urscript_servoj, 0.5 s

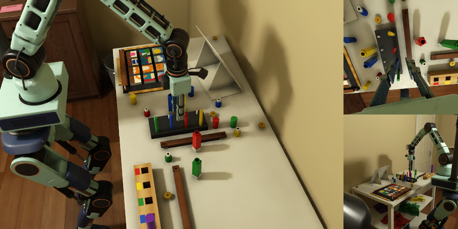R joints 16 31 -4 100 4 50 -30, 502 -155 940, -1 2 -100, 13 -99 -2, 32. Torso joints 357. Base. Camera 385 -901 1730, 8 68 -73, 99 -17 -4
servoj([0.2717, 0.5392, -0.0755, 1.7476, 0.0775, 0.8707, -0.5185])
rq_move(196)
set_torso([0.357])
set_base([0.000, 0.000, 0.0000])

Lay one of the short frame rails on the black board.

servoj([0.3083, 0.6689, -0.1059, 1.7536, 0.1010, 0.7261, -0.4690])
